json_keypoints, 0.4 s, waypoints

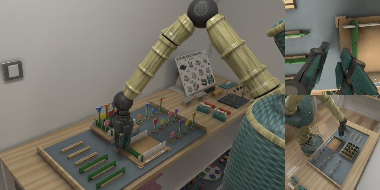R 691 -57 92, 0 0 -100, -52 -85 0, 24. Base. Camera 53 749 833, 50 -75 -42, -82 -57 5
{"arm": {"points": [690.4, -57.3, 212.0, 702.0, -38.2, 92.0, 679.1, -75.7, 91.9]}, "base": [0.0, 0.0, 0.000]}

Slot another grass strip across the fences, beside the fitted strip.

{"arm": {"points": [712.2, -15.7, 211.6, 730.8, -3.2, 91.7, 694.2, -27.7, 91.5]}}
